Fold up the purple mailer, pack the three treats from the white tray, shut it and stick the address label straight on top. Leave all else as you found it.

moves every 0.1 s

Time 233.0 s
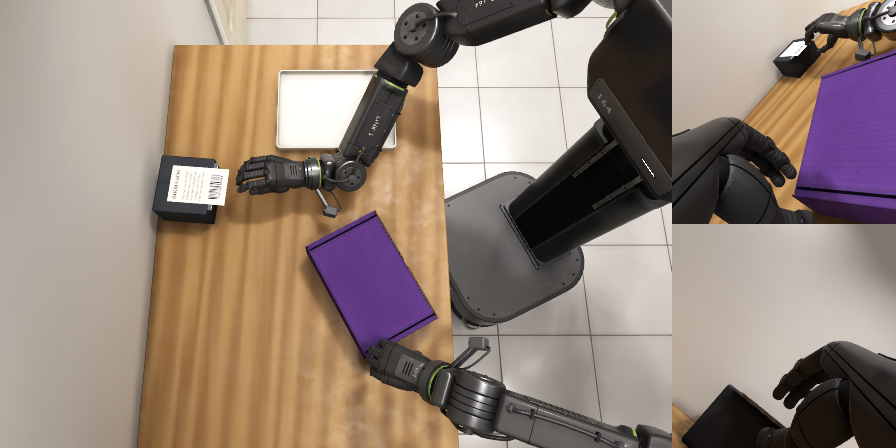C575 R457745336413547488453412494026t513520605i518558606m503559605r490559602l477561592e543705395 L525730257495599511592509463027t513484605i518446605m503444605r490444602l477439592e619672223

Lt500495500i500505500m500505500r500505500l500505500
Lt500494500i500505500m500505500r500505500l500505500
Lt500494500i500506500m500505500r500505500l500505500
Lt500494500i500506500m500505500r500505500l500506500
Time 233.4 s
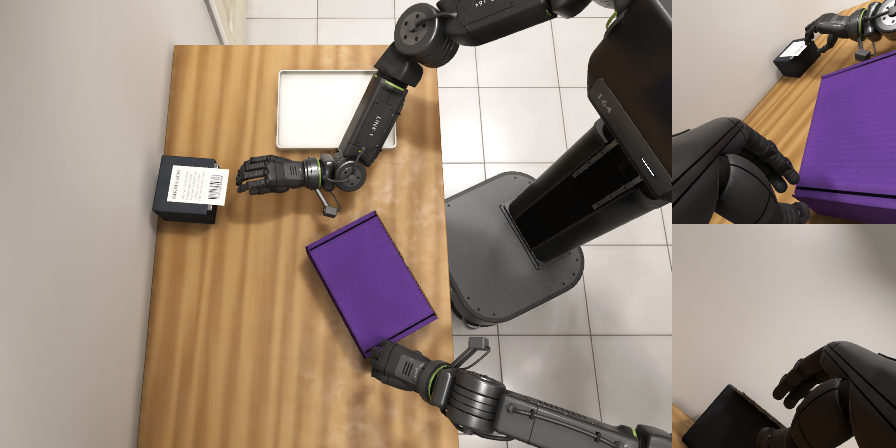C575 R457745336413547488453412494026t513520605i518558606m503559605r490559602l477561592e543705395 L525731257495599511592509463015t513478605i518452606m503450605r490450602l477446592e619672223

L502499500t500494500i500506500m500505500r500505500l500506500
Lt500494500m500505500r500505500l500506500
Lt500494500m500505500r500505500l500506500
Lt500494500r500503500l500505500
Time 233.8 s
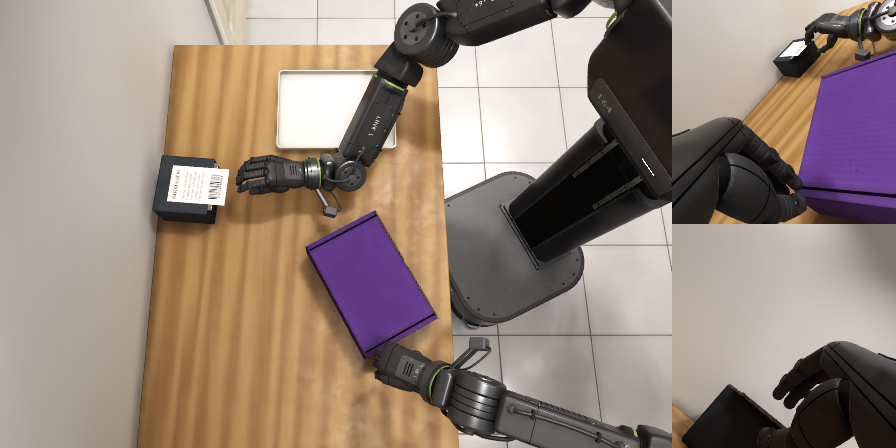C575 R457745336413547488453412494026t513520605i518558606m503559605r490559602l477561592e543705395 L525730256495599511592509463002t513471605i518457606m503456606r490456602l477453592e619672223

Lt500494500i500501500
Lt500494500
R496499501 Lt500496499i500502499m500501499
R486499501 Lt501488495i499507497m500503498
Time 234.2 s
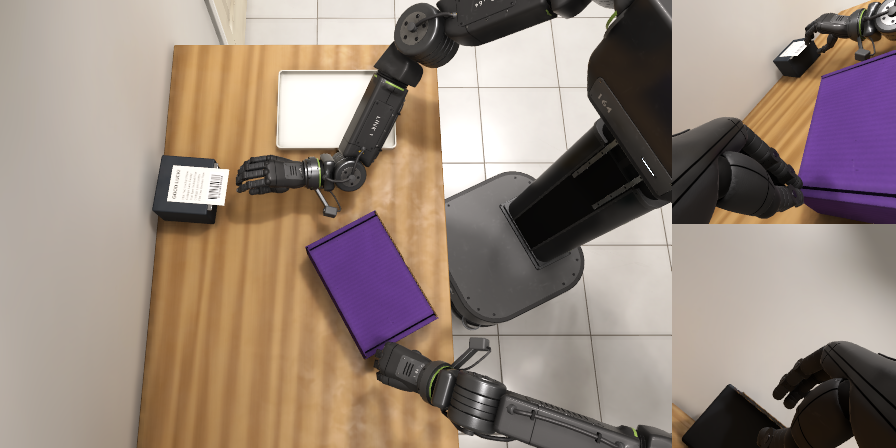C575 R456746336413547488453412494026t513520605i518558606m503559605r490559602l477561592e542705395 L526730256495599511592509463000t513466605i518457606m503458605r490458602l477456592e619672223

R480499502 Lt502482492i499511496m500505498
R478499502 Lt501486494i499509497m500504499
R480499502 Lt501497499i499504499m500501500
R482499502 Lt501500500i498502499m500499500
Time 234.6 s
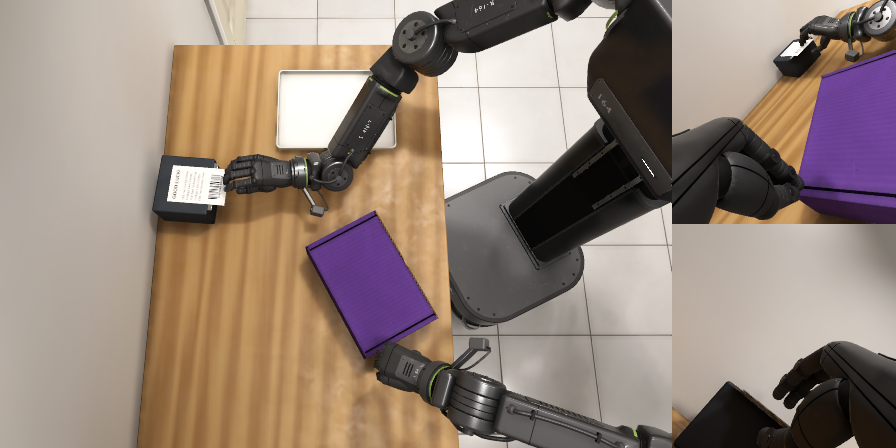C575 R449746337413547488453412494026t513520605i518558606m503559605r490559602l477561592e541704389 L525731256495599511592509463000t512463604i519459605m503460605r490458602l477456592e619672223

R484499502 Lt501500500i499501500
R485499502 Lt500498499m501500500
R487499502 Lt501496499
Li500502499
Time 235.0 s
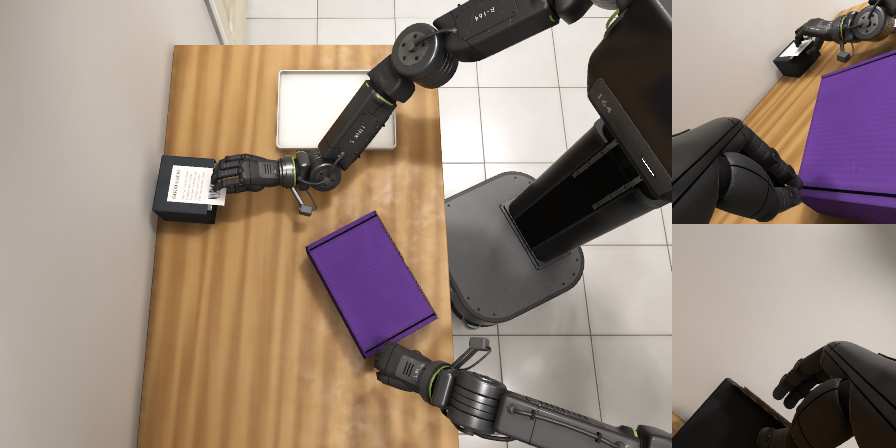C575 R444746337413547488453412494026t513520605i518558606m503559605r490559602l477561592e541703383 L526730256495599511592509463000t512465604i518458606m504459605r490458602l477456592e619672223

Lm500501499
hold
Rt500505500i500494500m500495500r500495500l500495500
hold
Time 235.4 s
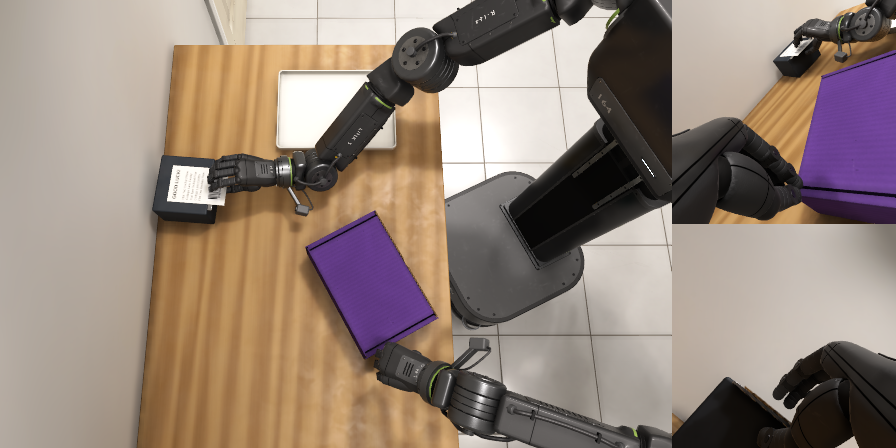C575 R443746337413547488453412494026t513520605i518558606m503559605r490559602l477561592e541703381 L525730256495599511592509463000t512465604i519457605m504459605r490458602l477456592e619672223

Rt500505500i500494500m500495500r500495500l500495500 Li499503499m500501500
Rt500504500i500494500m500495500r500495500l501495500
Rt500504500i500494500m500495500r500495500l500495500
Rt500504500i500494500m500495500r500495500l500495500
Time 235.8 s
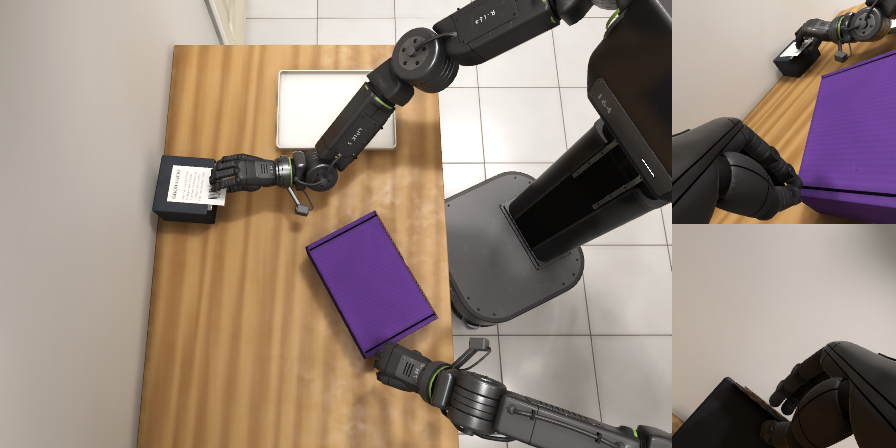C575 R443746337413547488453412494013t513526605i518551606m503552606r490552602l477554592e541703381 L525730256495599511592509463000t512465604i518457606m504459605r490458602l477456592e619672223

Rt500505500i500493500m500494500r500495500l500495500
Rt500505500i500495500m500494500r500495500l500495500
Rt500505500i500499499m500494500r500495500l500495500
Rt500505500i500500499m500499500r500495500l500495500
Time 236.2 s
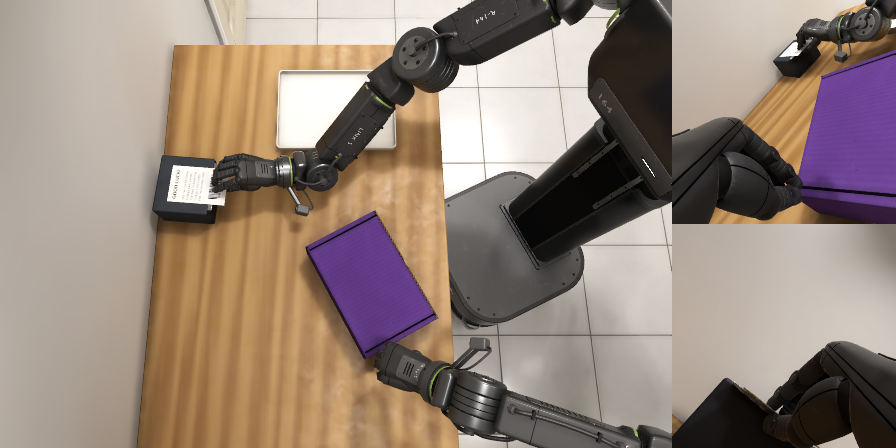C575 R443746337413547488453412494003t513531605i518546607m503546606r490546602l476547592e541703381 L526730256495599511592509463000t512465604i518457606m504459605r490458602l477456592e619672223

Ri500500499m500500499
Rt500506498i500493498m500496498r500497499l501494500
Rt501510496i499490497m500494498
Rt501512495i499489496m500494498
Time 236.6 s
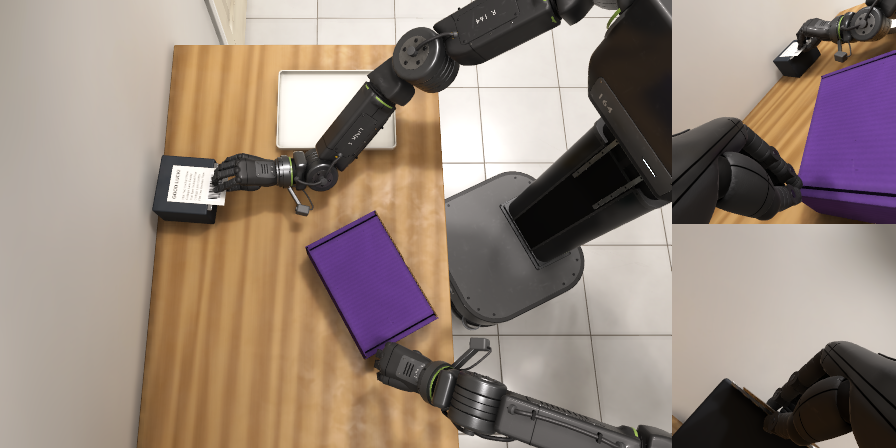C575 R443745337412547488454412494001t513532605i518545606m503546606r489544603l476542592e541703381 L526730256495599511592509463000t512465604i518457606m504459605r490458602l477456592e619672223

R501500501500500500500
Rt501509497
hold
R501500501
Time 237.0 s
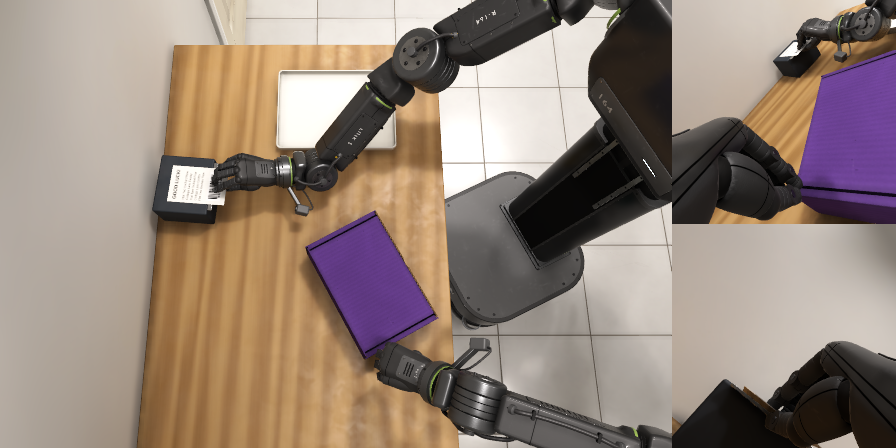C575 R443745337412546488454411494000t513534604i518545606m503545606r489543602l477540592e541703381 L526730256495599511592509463000t512465604i518457606m504459605r490458602l477456592e619672223

R500497501
R499492501
R496488502
R494483502
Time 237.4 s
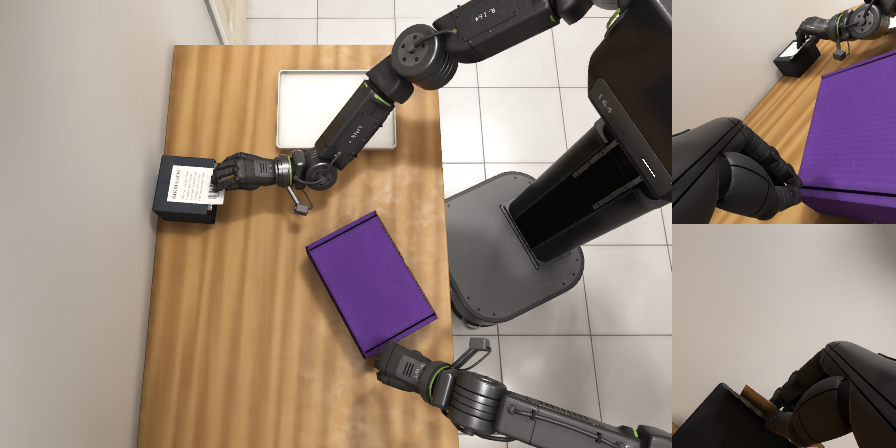C575 R442744337412547489454412494000t513534604i518543606m503543605r490542602l477540592e540702383 L526730256495599511592509463000t512465604i518457606m504459605r490458602l477456592e619672223

R492479502
R490476502
R489474502m500499500
R486472503
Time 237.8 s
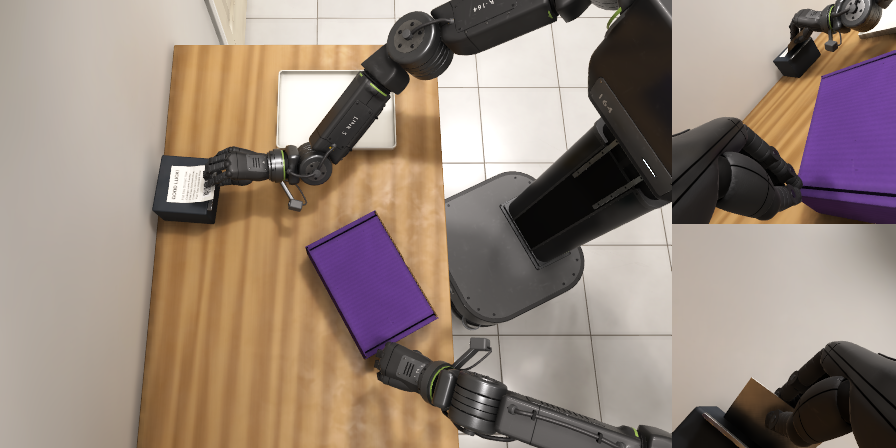C575 R439737338412547489453412494000t513534604i518543606m503543605r490542602l477540592e538699387 L526730256495599511592509463000t512465604i518457606m504459605r490458602l477456592e619672223

R484472502
R485470502
R485469502
R485468502
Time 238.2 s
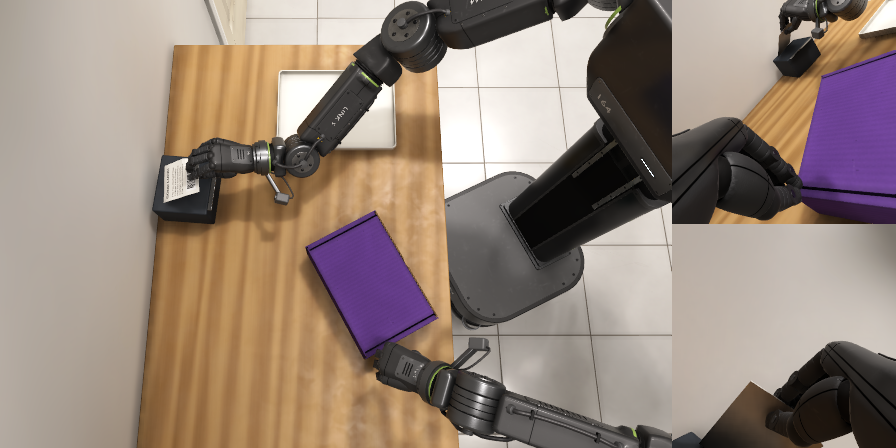C575 R434729338413547489453412494000t513534604i518542606m503544606r490542602l477540592e535695388 L525731256495599511592509463000t512465604i518457606m504459605r490458602l477456592e619672223

R486469502
R491471501499499501500e492485503
R514480493499496500500
R540488485500491500500
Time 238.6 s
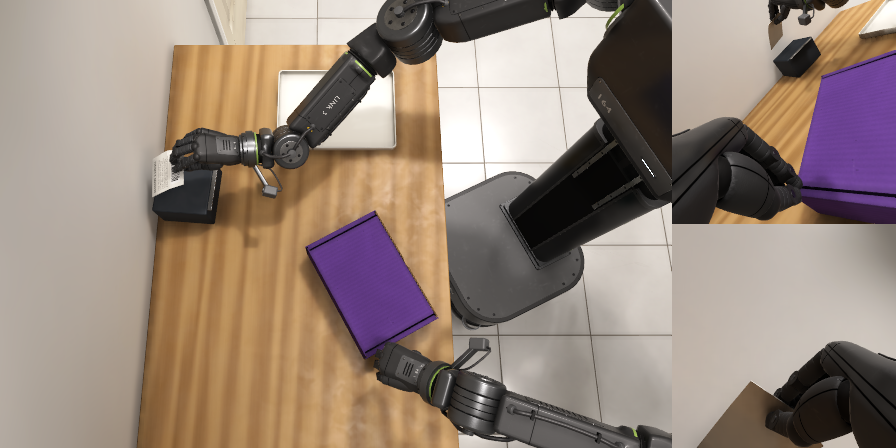C575 R430720338412547488454412494000t513534604i518542606m503544606r490542602l477540592e533691391 L525730256495599511592509463000t512465604i518457606m504459605r490458602l477456592e619672223

R561495478500488500500i499493498m501497498
R570497476500486501500
R572498475500486501500e509504532
R572499474500486500500e508503526
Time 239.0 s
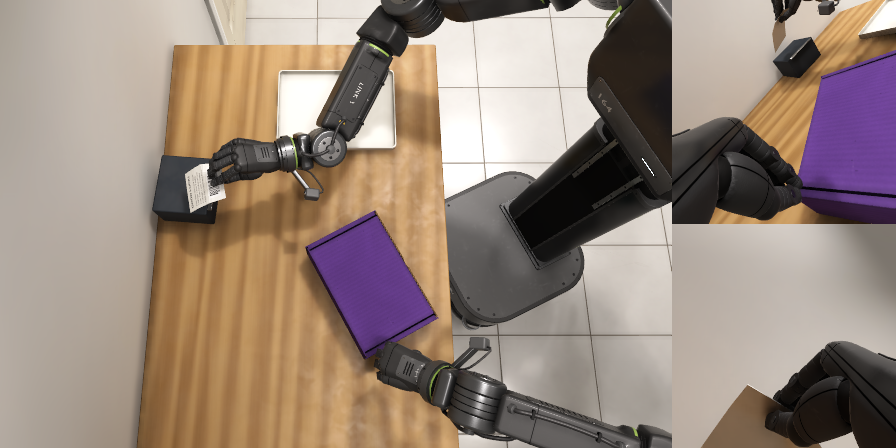C575 R451717330415546476455411487000t513533604i518542605m504543605r490542602l477540592e536692405 L526730257495599511592509463000t512465604i518457606m504459605r490458602l477456592e619672223

R572499473500486500500e508503521
R572499473500486500500e508504516
R572499474500485500500e507505512
R572499474500485500500e507506508
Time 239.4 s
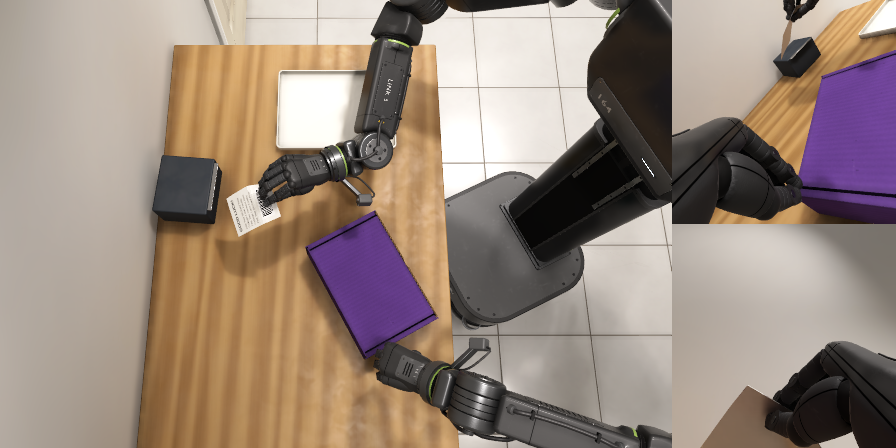C575 R474717321420547463458412480000t513533604i518542605m504543605r490542602l477540592e538693411 L525730256495599511592509463000t512465604i518457606m504459605r490458602l477456592e619672223

R572499474499485500500e506508504
R571499473499486500500t501510496i499495498
R570500470499486500500
R567501468500486500500
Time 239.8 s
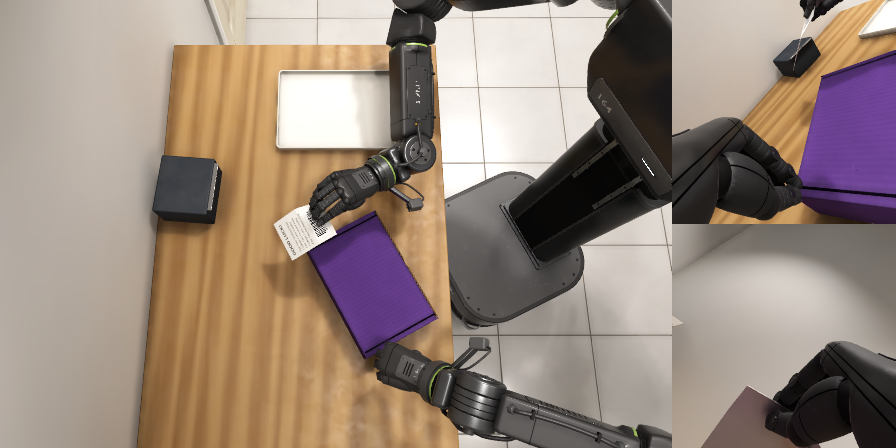C575 R497717311427547451461412474000t513533604i517541605m504543605r490542602l477540592e540696412 L526730256495599511592509463000t512465604i518457606m504459605r490458602l477456592e619672223

R557503464500490500500e504516478
R546505461e503517468
R535507458e504519460
R528508459e505518459 Li500502499
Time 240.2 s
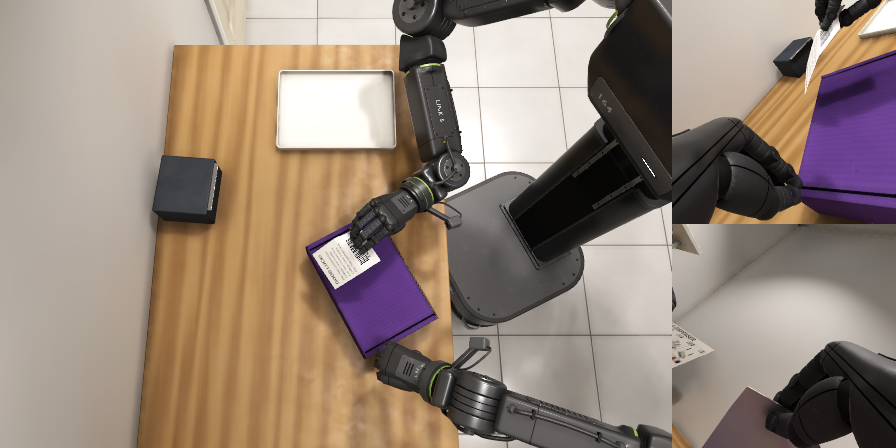C575 R513718299431547445464412471000t512533604i517541605m504543605r490542602l477540592e542702403 L526730256495599511592509463000t512465604i518457606m504459605r490458602l477456592e619672223

R519506470
hold
hold
hold
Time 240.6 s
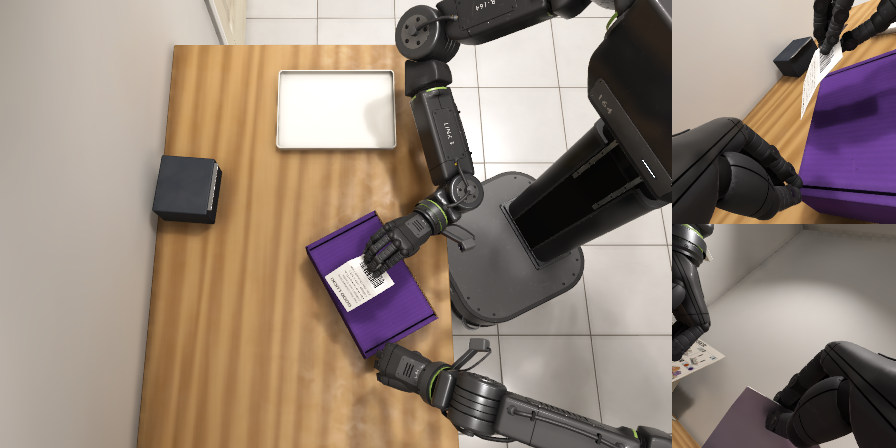C575 R518720291431547445464412471000t512533604i517541605m504543605r490542602l477540592e543705396 L526731256495599511592509463000t512465604i518457605m504459605r490458602l477456592e619672223

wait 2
Li499503499
hold
R500500501
Li500503499
hold
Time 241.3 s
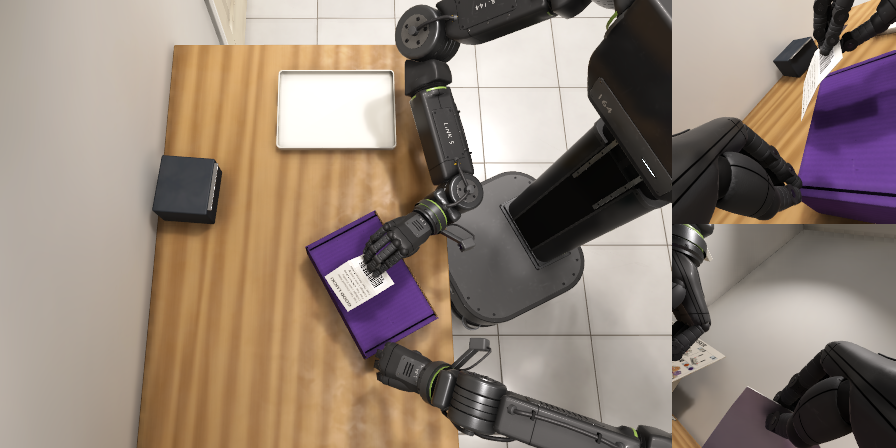C575 R518720291431547445464412471000t512533604i517541605m504543605r490542602l477540592e543705396 L526730256495599511592509463000t512465604i518457605m504459605r490458602l477456592e619672223

hold
R504506501
R507512501 L499500504
R509517501 L489501518
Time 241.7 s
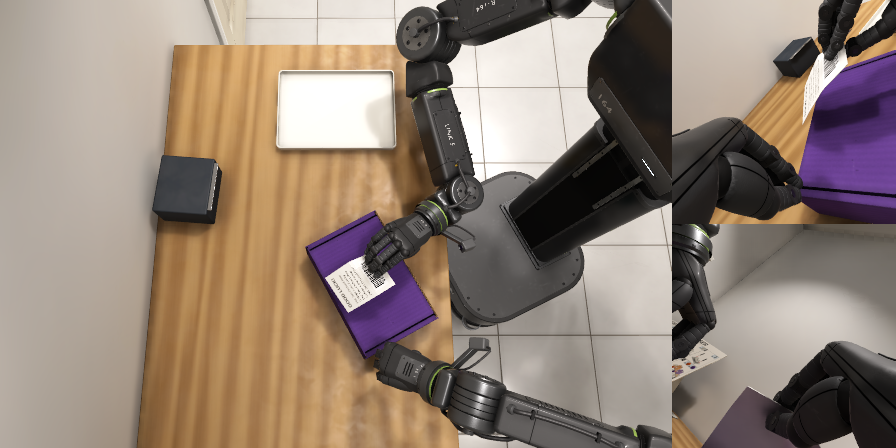C575 R519723291431547445464412471000t512533604i517541605m504543605r490542602l477540592e544706395 L525731257495599511592509463000t512465604i519457605m504459605r490458602l477456592e619672223

R508518502 L478503535
R507518503 L470505547500499500500
R507518505 L468507551
R508517506t502511496i500496499m500498499 L472510547e461507526
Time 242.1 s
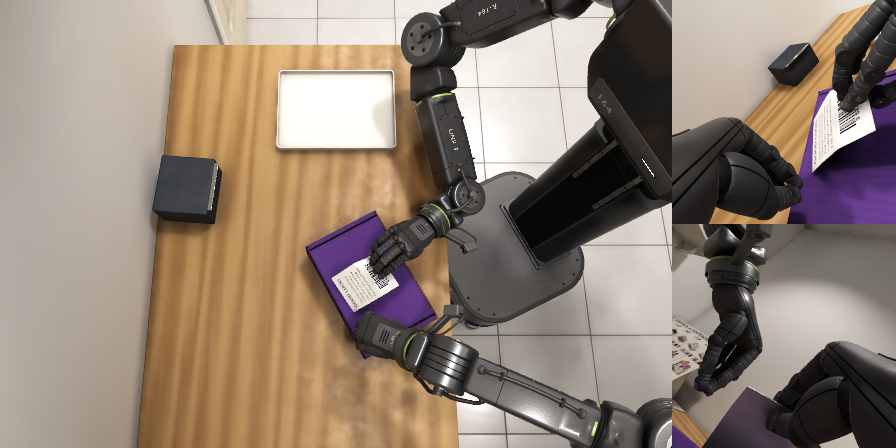C575 R521729292431547445464412471000t512533604i517541605m504543605r490542602l477540592e546709395 L516733271496599512593508463000t512465604i519457605m504459605r490458602l477456592e608675229

R508517505 L477512541
R509517505e513511503 L481514536
R509519504e514512503 L484515532
R509520505 L489516524
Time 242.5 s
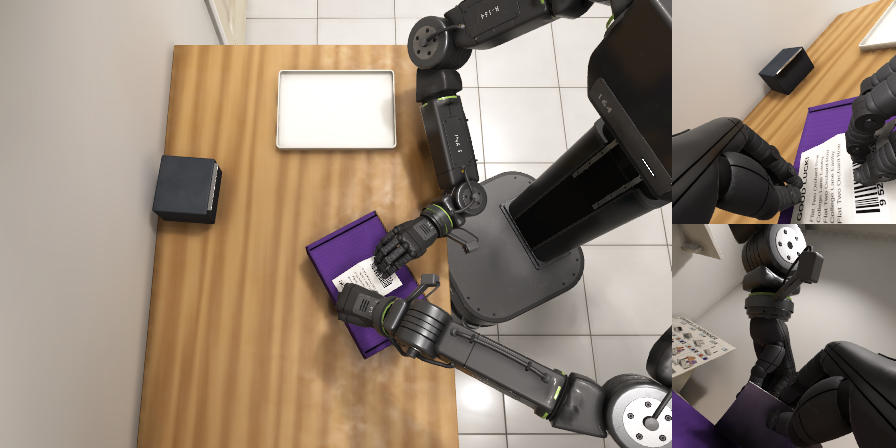C575 R523734293431547445463412471000t513534604i517543606m504544605r490542602l477540592e550712396 L510737281495599511593508464000t512465604i519457605m504459605r490458602l477456592e599677237

R508519505 L493516516
R506514503 L497515508
L500514503
L501511501
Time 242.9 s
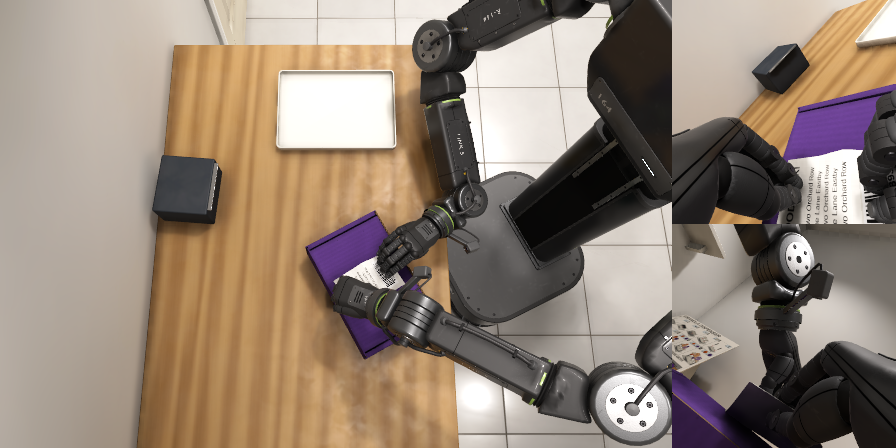C575 R525739294431547444464412471000t513534604i517543606m504544605r490542602l477540592e552714396 L508742285495599511593509464000t512465604i519457605m504459605r490458602l477456592e596680241

L501508500
L501505500i499503499
Rt501509497i500493498 Lt501492497i499506498m500501499
Lt502482492i498512495m500504498
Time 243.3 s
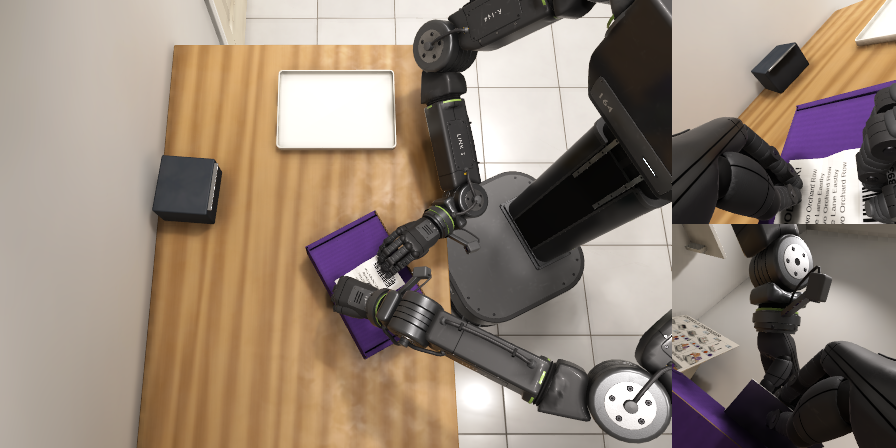C575 R525739294431547445464412471000t513534604i518543606m504544605r490542602l477540592e552714396 L507743285495599511593509464000t512464604i518458605m504460604r490458602l477456592e596681241

Lt504473485i498517492m500507496
hold
Lm501506497
Rt500505498i499497499m500499499 Lt505478488m502505498
